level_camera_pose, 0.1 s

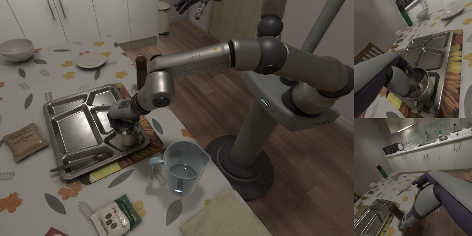R 63 304 857, -62 61 -49, -60 3 80, 106, tips 16 -12 136, 28 115 137, 5 116 138, -18 116 134. L -140 550 457, -4 100 6, 98 5 -21, 3, tips 17 -33 137, 24 -69 138, 5 -36 99, -11 -31 88. Camera 1379, 5 74 68, 100 -7 0
R516576464438561451440503580106t500500500i500500500m500500500r500500500 L465637364496600506598505479003t500500500i500500500m500500500r500500500

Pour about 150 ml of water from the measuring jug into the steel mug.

L465629364493600506597508478004t500502500i500498500
